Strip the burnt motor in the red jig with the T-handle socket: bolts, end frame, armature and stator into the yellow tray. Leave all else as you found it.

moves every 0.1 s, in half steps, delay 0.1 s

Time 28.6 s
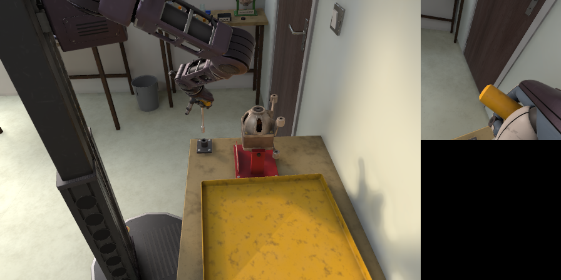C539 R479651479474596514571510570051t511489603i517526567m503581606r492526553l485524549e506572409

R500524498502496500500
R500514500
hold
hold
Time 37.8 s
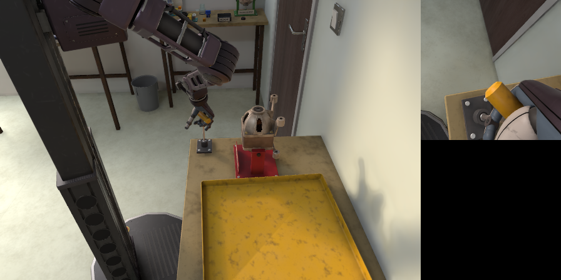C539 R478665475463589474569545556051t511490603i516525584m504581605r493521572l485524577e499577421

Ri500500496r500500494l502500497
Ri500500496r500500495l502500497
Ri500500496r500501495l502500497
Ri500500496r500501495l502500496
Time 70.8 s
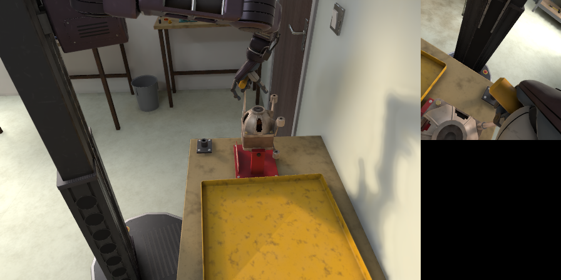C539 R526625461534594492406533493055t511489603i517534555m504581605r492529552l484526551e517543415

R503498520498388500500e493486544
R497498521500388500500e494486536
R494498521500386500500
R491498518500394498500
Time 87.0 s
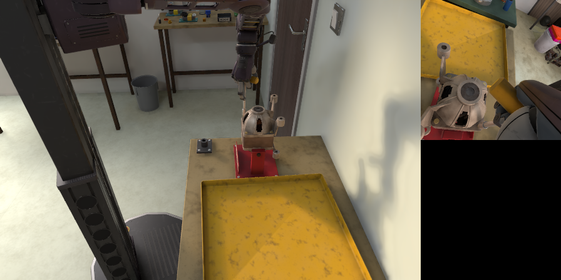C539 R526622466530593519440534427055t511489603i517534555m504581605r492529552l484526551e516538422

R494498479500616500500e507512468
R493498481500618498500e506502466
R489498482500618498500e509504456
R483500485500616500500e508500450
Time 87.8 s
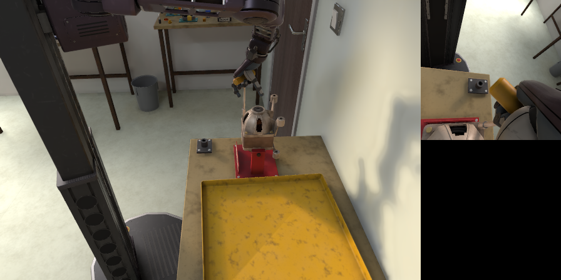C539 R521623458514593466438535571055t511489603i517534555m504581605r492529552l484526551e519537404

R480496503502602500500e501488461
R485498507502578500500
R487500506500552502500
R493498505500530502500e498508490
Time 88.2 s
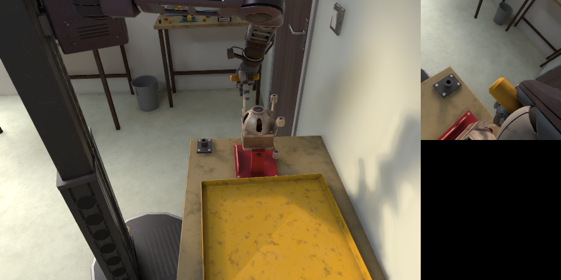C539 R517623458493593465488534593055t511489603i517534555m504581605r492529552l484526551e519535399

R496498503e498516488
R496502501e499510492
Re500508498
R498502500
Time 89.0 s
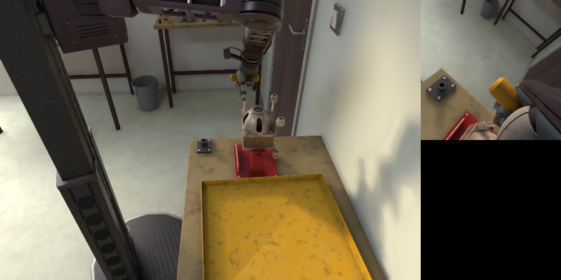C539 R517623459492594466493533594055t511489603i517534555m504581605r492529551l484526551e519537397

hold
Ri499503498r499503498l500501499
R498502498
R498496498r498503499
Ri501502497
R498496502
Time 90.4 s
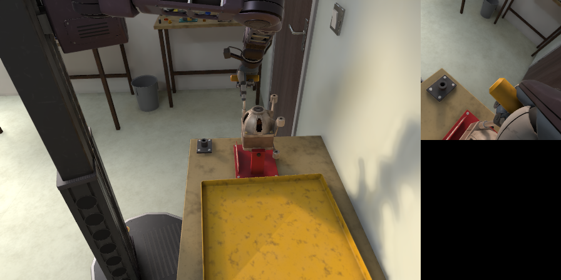C539 R517623458491593466494534594055t511489603i517534555m504581605r491529552l483527551e519537397

R496502503
R496504503
R498504500
R498506500i500501499r500503498
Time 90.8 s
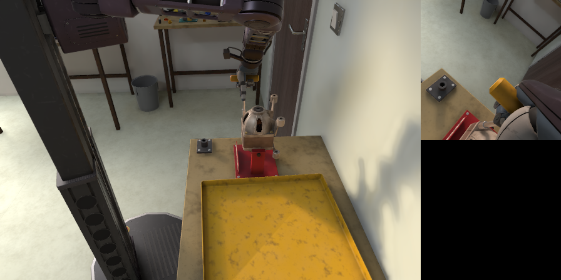C539 R517623458491594466494534594055t511489603i517534555m504581605r491529551l483527551e519537397

Ri501503498r501503497
Rr502503497
hold
Rr500503498
R498504498i500503497r499503499
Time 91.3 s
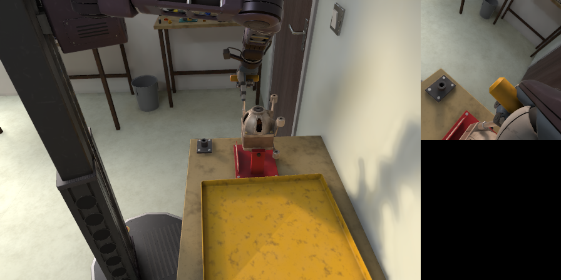C539 R517623458491594466494533594055t511489603i518534555m504581605r493529551l484527550e519537397

R498498498i499502497r498504499
R498490498
R498482500
R496476503
R496476503
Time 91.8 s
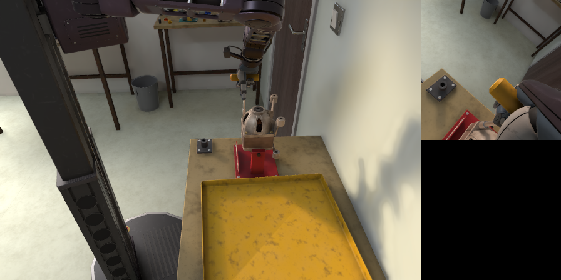C539 R517621458491593466494534594055t511489603i517534555m504581605r492529551l484527551e519536396

R496480501
R498488500
R498494502
hold
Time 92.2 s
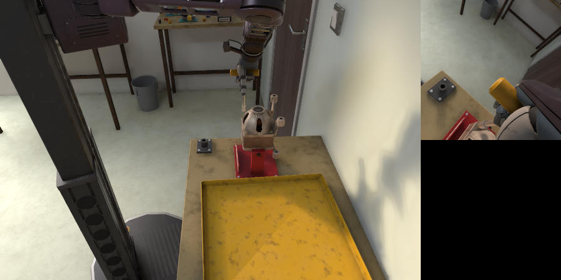C539 R517618458491593466494534594055t511489603i517534555m504581605r492529551l484527551e519534395

hold
R498504500
R498510500
R498516500
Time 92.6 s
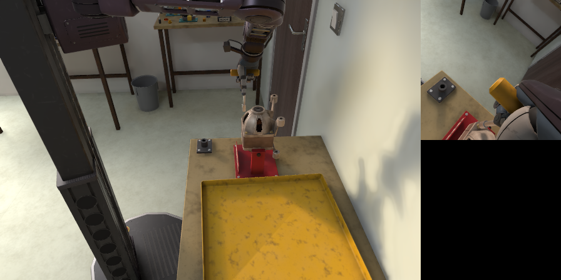C539 R517619458491593465494534594055t511489603i517534555m504581605r492529551l484527551e519535395

R498520502500502500500
R496516503
R496510503e501502506
R498506500e501498504
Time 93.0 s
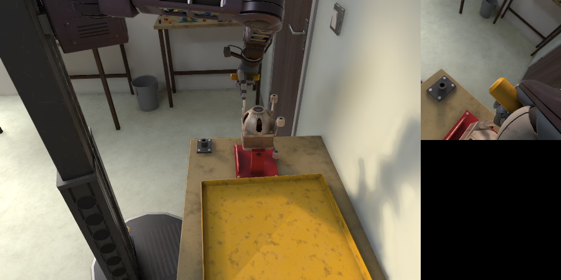C539 R517623458490593466494534594055t511489603i517534555m504581605r492529551l484527551e519537397

R498504500
R498502500
R496504501
hold
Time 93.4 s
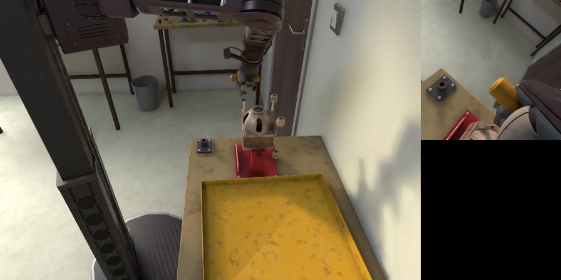C539 R517623458491594466494534594055t511489603i517534555m504581605r492529551l484527551e519537397

R498506500
R498506500
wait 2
R498498498
R498490498
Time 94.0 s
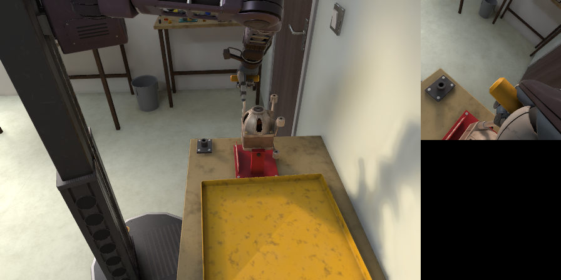C539 R517623458491594466494533594055t511489603i517534555m504581605r492529551l484527551e519537397

R498482500
R496476503
R496476503
R496480501
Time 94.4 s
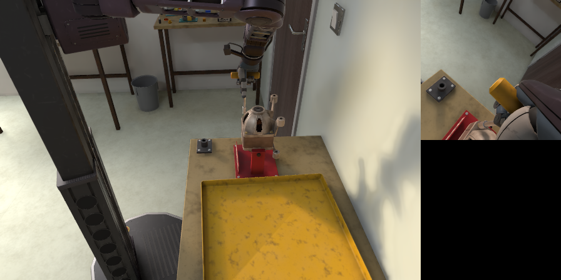C539 R517619458490593466494534594055t511489603i517534555m504581605r492529551l484527551e519535396

R498488500
R498494502
hold
hold
R496504503
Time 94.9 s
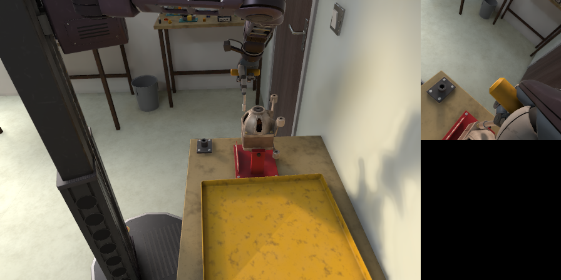C539 R517618458490593466494534594055t511489603i517534555m504581605r492529551l484527551e519534395

R496510501
R496516501
R498520502
R498518502
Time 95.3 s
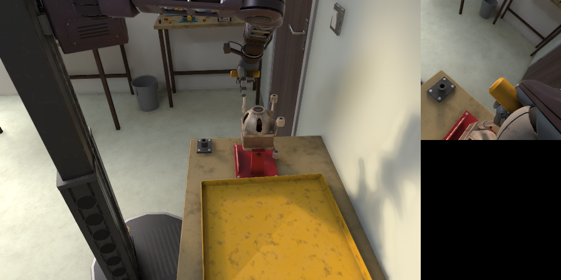C539 R517621458490593466494534594055t511489603i517534555m504581605r492529551l484527551e519536396

R496512503
R496506501
R496502501
R498502500
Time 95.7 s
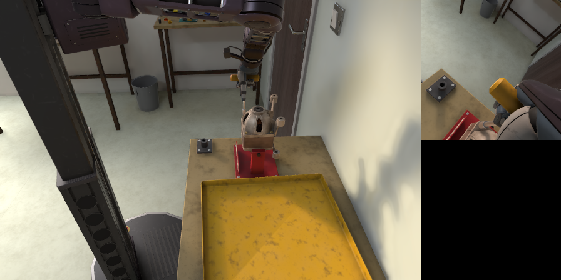C539 R517623458490593466494534594055t511489603i517534555m504581605r492529551l484527551e519538397

R498504502
hold
R496506501
hold
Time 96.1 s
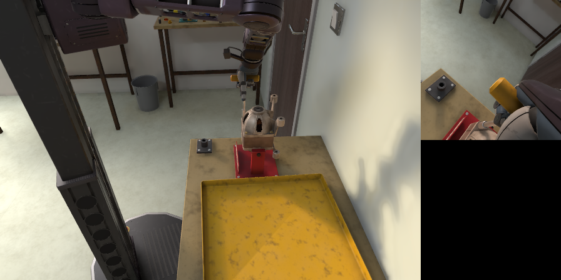C539 R517623458491594466495534594055t511489603i517534554m504581605r492529551l484527551e519538397

hold
hold
R498498498
R498490498
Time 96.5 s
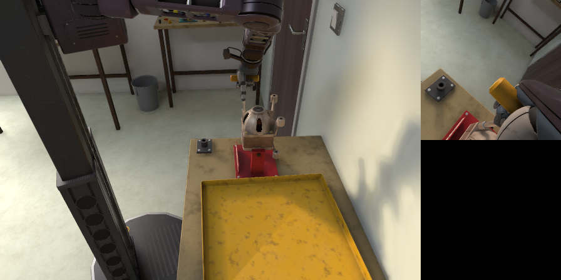C539 R517623458491594466494534594055t511489603i517534554m504581605r492529551l484527551e519538396

R498482502
R496476503e502482498
R496476501e501478496
R496480501
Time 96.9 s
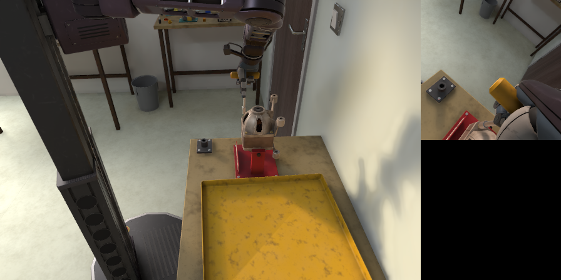C539 R517619458490593466494534594055t511489603i517534555m504581605r492529551l484527551e519535396

R498488502
hold
hold
hold
R496502501
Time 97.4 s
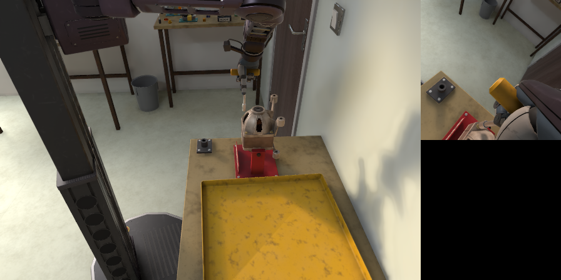C539 R517618458490593466494534594055t511489603i517534555m504581605r492529551l484527551e519534396

R496508501
R498516500
R498520500
R498516500
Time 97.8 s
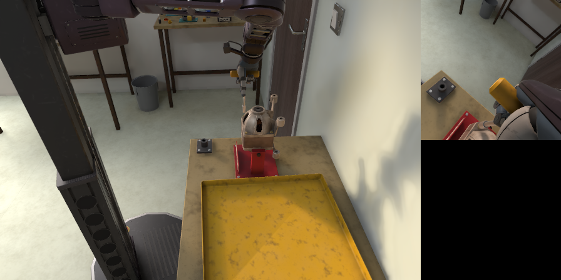C539 R517621458490593466494534594055t511489603i517534555m504581605r492529551l484527551e519536396

R496510501
R496506501
R498504500
R498502502
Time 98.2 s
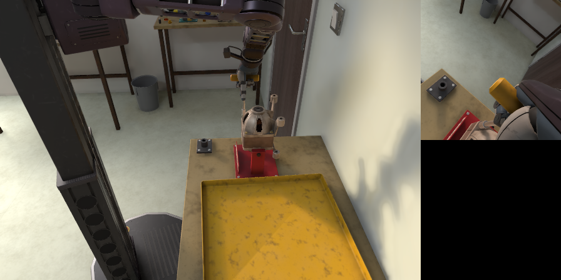C539 R517623458490593465494534594055t511489603i517534555m504581605r492529551l484527551e519537397

R498502502
R498504500
R498506500
hold
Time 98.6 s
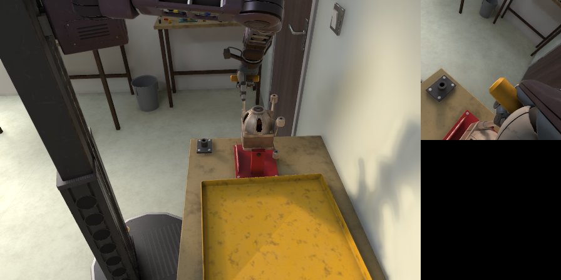C539 R517623458491594466494534594055t511489603i517534554m504581605r492529551l484527551e519537397

hold
hold
R498500498
R498496498
R498496500
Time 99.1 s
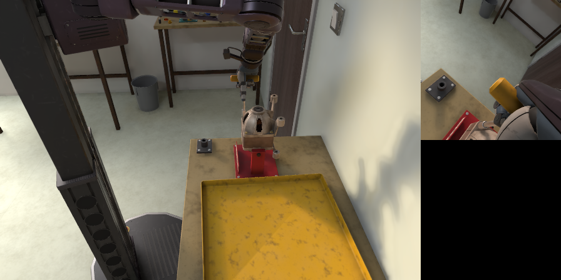C539 R517623458491594466494534594055t511489603i517534555m504581605r492529551l484527551e519537396

hold
hold
R496496503
hold
hold
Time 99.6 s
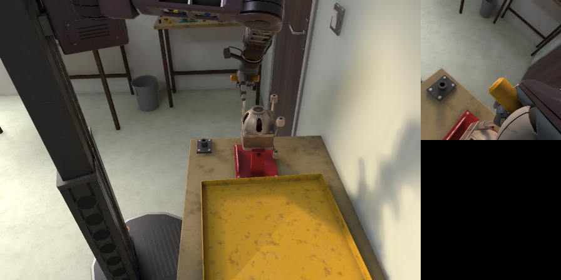C539 R517623458490593466494534594055t511489603i517534555m504581605r492529551l484527551e519537397

R498498502500498500500
hold
R496500503
R496504501
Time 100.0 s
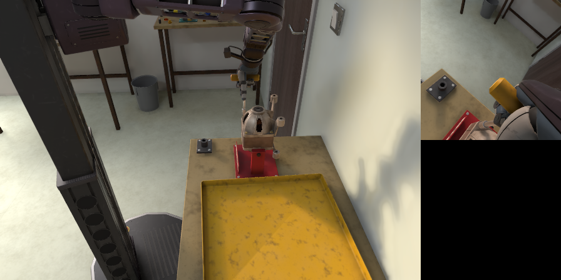C539 R517623458490593465494534594055t511489603i517534555m504581605r492529551l484527551e519537397

R496504501
R498504500
hold
hold
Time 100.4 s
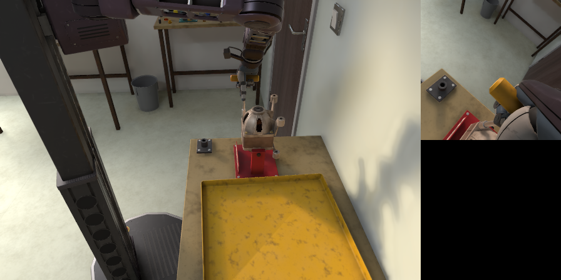C539 R517623458491594466494534594055t511489603i517534554m504581605r492529551l484527551e519538397

R498498500
R498494500
hold
hold
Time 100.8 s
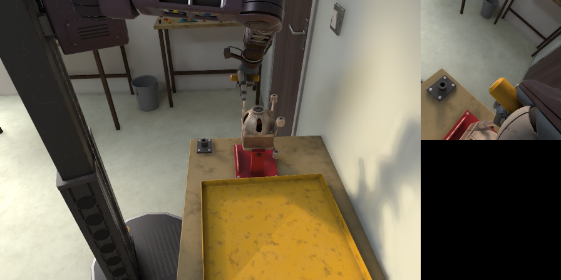C539 R517623458490593466494534594055t511489603i517534555m504581605r492529551l484527551e519537397

R498496500
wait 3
R498500502
hold
R498498502
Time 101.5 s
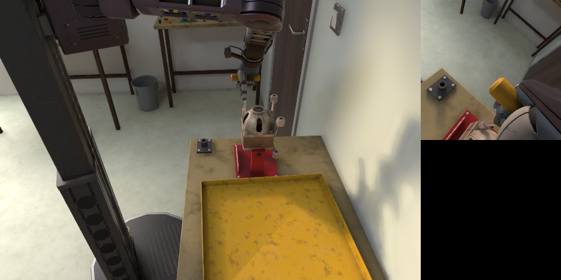C539 R517623458491593465493534594055t511489603i517534555m504581605r492529551l484527551e519537397

R498500502
hold
R496502501
R496504501
R498504500
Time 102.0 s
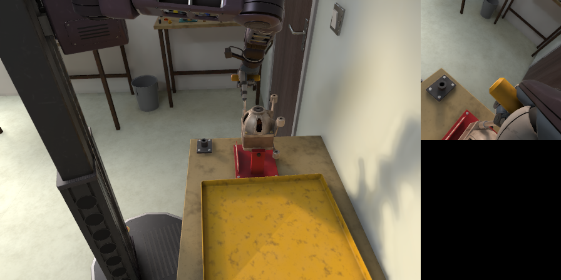C539 R517623458490593465493534594055t511489603i517534555m504581605r492529551l484527551e519538397

R498502502
hold
hold
hold
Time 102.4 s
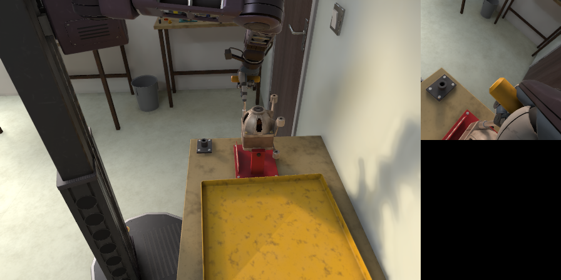C539 R518624458490593465493534594055t511489603i517534555m504581605r492529551l484527551e519538397

R498500500500488498500
R502500498500472498500
R506498497500450500500e500506512
R510498498500430500500
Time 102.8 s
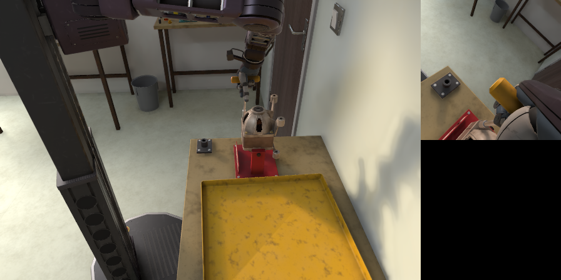C539 R519624457498593464475534590055t511489603i517534555m504581605r492529551l484527551e519539398

R514498502500410500500
R515498504500398500500
R515498506500394500500e498512547
R514498510500392500500e497504555
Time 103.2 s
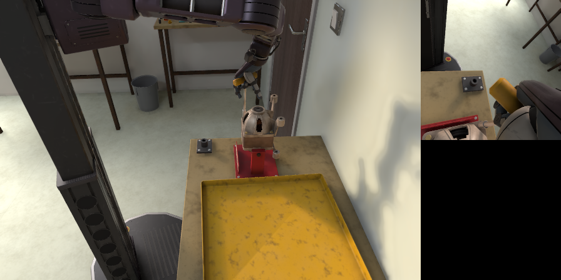C539 R523624458521593471422534552055t511489603i517534555m504581605r492529551l484527551e518543406

R513498514500392498500e495502554
R511498514500392498500e495498552
R507498517500392500500e495488552
R505498519500392500500e494484550
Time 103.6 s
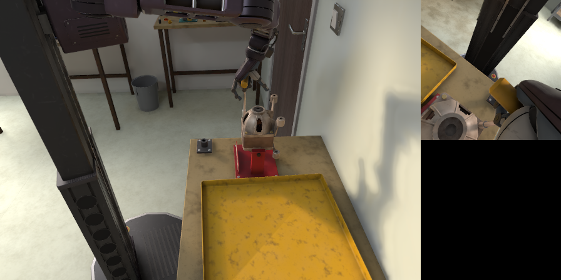C539 R526624462536593496408534480055t511489603i517534555m504581605r492529551l484527551e517542417

R501498520500394500500e494488538
R496498521500396500500e495488529
R493498519500402500500e496486525
R493498515500416500500
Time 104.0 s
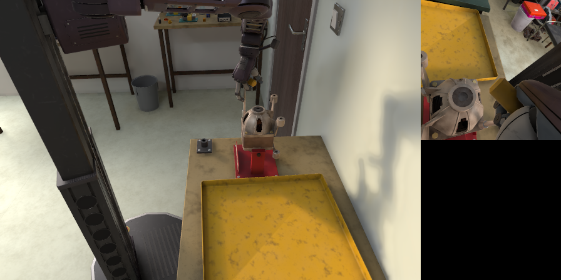C539 R526624466529593521447534422055t511489603i517534555m504581605r492529551l484527551e516539423

R492498512500440500500
R493498505500462500500
R494496503500482500500
R496494501
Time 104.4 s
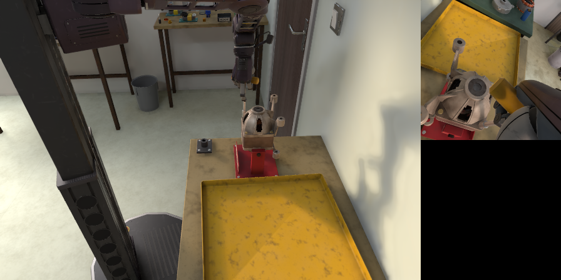C539 R525624468521593529475534409055t511489603i517534555m504581605r492529551l484527551e516538424

R496492501
R496490501
hold
hold
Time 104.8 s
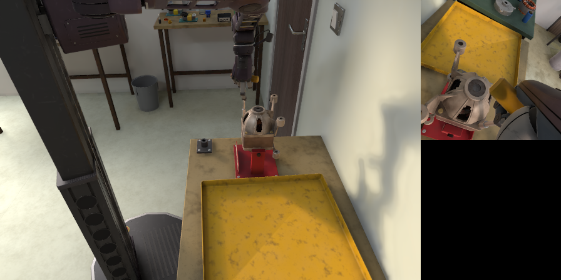C539 R525623468521593529475534409055t511489603i517534555m504581605r492529551l484527551e516537424

hold
R500494500500512500500
R501488496500530500500
R503478491500556500500
